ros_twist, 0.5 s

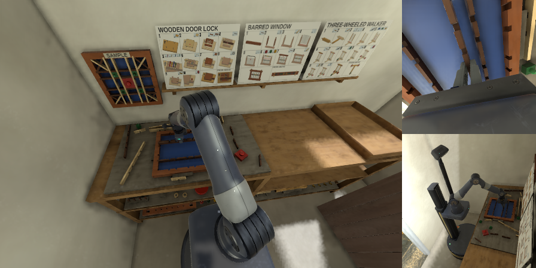R 595 191 82, 14 0 -99, 99 -2 14, 9. Base. Head -8 48. Camera 19 143 769, 66 -10 -74, -15 -99 0

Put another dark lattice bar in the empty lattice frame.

twist: {linear: {x: 0.000, y: 0.005, z: -0.012}, angular: {x: 0.00, y: -0.01, z: 0.02}}
gripper: {position: 0.000}
cmd_vel: {linear: {x: 0.000, y: 0.000}, angular: {z: 0.000}}
head: {pan: 0.00, tilt: 0.00}
